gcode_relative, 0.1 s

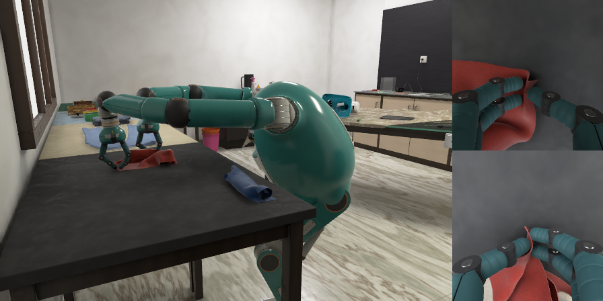R 581 15 852, 0 -1 -100, -99 -11 0, 0, tips 0 -6 138, 12 10 142, -12 11 142. L 659 205 853, -4 -2 -100, 94 33 -4, 5, tips 0 9 139, 12 -13 143, -12 -14 143. Base. Camera 244 1382 1188, 1 -97 -24, -100 -1 -2

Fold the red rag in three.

T1 M100 (thumb) 0.0 -2.3 3.4
T1 M100 (index) 0.0 1.3 1.7
T1 M100 (middle) 0.0 1.6 1.8
T2 G91 G1 X-1.2 Y-0.7 Z0.1 A0.0 B0.0 C0.0 S0.0
T2 M100 (thumb) 0.0 -4.1 -1.9
T2 M100 (index) 0.0 4.6 -1.8
T2 M100 (middle) 0.0 4.3 -1.7
